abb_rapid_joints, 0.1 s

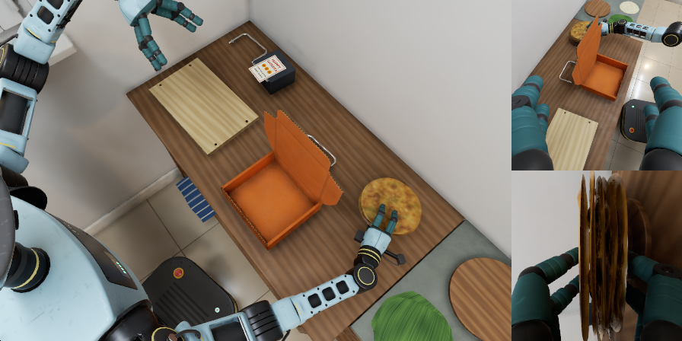R joints 27 16 20 45 94 -35 82, 686 -408 873, 96 18 -21, -21 -4 -98, 27, tips 19 -19 130, 19 25 130, -19 24 131, -19 -19 130. L joints 92 46 -55 74 -60 92 -130, 542 173 1296, 11 -75 -65, -98 -18 4, 112, tips 19 66 131, 19 -66 131, -19 -66 131, -19 66 131. Torso joints 755. Base. Camera 237 -342 1854, 29 30 -91, 65 -76 -4
T_ROB_R: MoveAbsJ [27.4,15.7,19.9,44.5,93.7,-35.4,81.8], vmax, fine, tool0;
T_ROB_R: g_MoveTo 27.4;
T_ROB_R: Set_thumb [18.6,-18.8,129.8];
T_ROB_R: Set_index [18.6,24.9,130.5];
T_ROB_R: Set_middle [-18.6,23.6,130.9];
T_ROB_R: Set_ring [-18.6,-19.2,130.3];
T_ROB_L: MoveAbsJ [92.3,46.4,-55.0,73.9,-60.3,92.2,-129.9], vmax, fine, tool0;
T_ROB_L: g_MoveTo 111.7;
T_ROB_L: Set_thumb [18.6,66.1,131.0];
T_ROB_L: Set_index [18.6,-66.2,131.0];
T_ROB_L: Set_middle [-18.6,-66.2,131.0];
T_ROB_L: Set_ring [-18.6,66.2,131.0];
Set_torso [755.1];
Set_base [0.0,0.0,0.0];

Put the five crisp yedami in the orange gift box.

T_ROB_R: MoveAbsJ [19.7,15.6,20.9,57.2,95.1,-36.7,86.3], vmax, fine, tool0;
T_ROB_R: g_MoveTo 12.7;
T_ROB_R: Set_thumb [18.6,-16.9,129.5];
T_ROB_R: Set_index [18.6,19.9,129.5];
T_ROB_R: Set_middle [-18.6,13.8,128.9];
T_ROB_R: Set_ring [-18.6,-12.4,128.2];
T_ROB_L: MoveAbsJ [92.3,46.6,-54.9,74.2,-60.3,92.1,-129.8], vmax, fine, tool0;
Set_base [0.1,0.0,0.0];
